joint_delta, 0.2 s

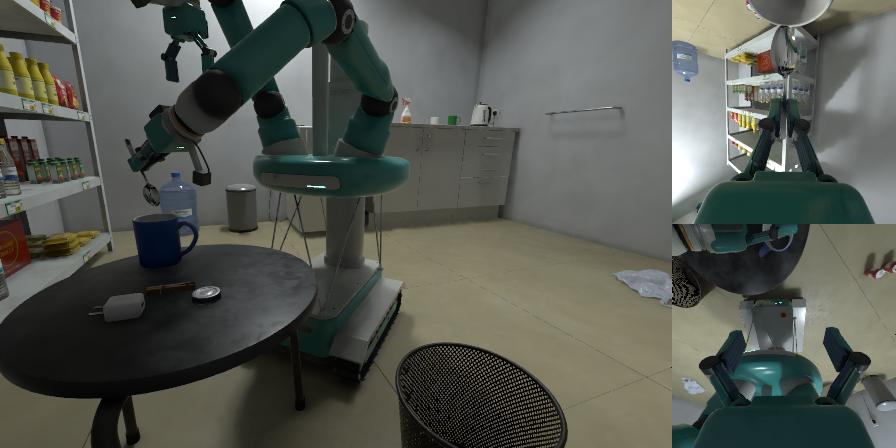R joints -23 26 91 -19 72 31, 475 -95 841, 0 0 -100, 0 -100 0, 96. L joints -8 66 72 57 50 59, 601 -105 672, 3 -87 -49, 100 4 -1, 7. Torso joints 322. Camera 989 493 709, -88 -41 -25, -42 91 1

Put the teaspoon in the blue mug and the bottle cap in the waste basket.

R500501499500500500500 L505512496503498489501
